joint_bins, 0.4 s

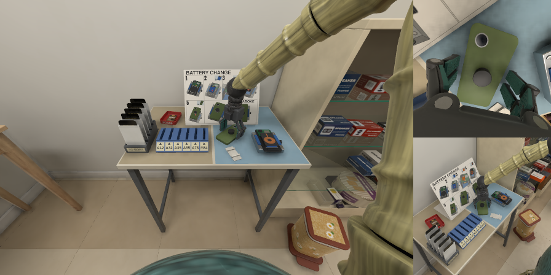R joints 147 15 14 107 -28 -46 76, 717 -213 21, 0 0 -100, -78 -62 0, 94. Torso joints 458. Base. Camera 135 -11 468, 77 -10 -63, -12 -99 0

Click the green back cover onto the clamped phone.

127 128 128 128 128 129 128 213 128 128 128 128
